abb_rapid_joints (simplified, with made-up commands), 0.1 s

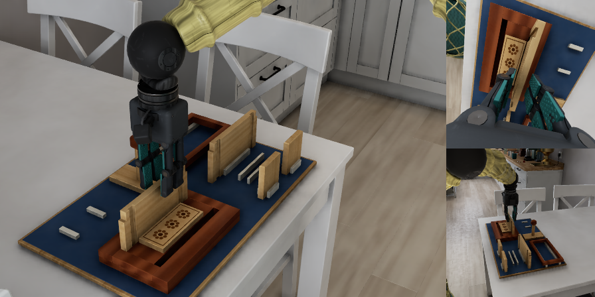R joints 129 31 53 109 -61 -68 -25, 686 -85 865, 0 0 -100, 100 -6 0, 30. Torso joints 437. Camera 201 622 1448, 39 -76 -52, -88 -47 2
MoveAbsJ [129.4,31.1,52.8,109.2,-61.5,-68.1,-25.1], v10, fine, tool0;
g_MoveTo 29.7;
Set_torso [436.8];

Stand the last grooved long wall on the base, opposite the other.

MoveAbsJ [132.1,33.6,53.0,108.9,-59.7,-71.2,-27.7], v300, fine, tool0;
g_MoveTo 35.7;
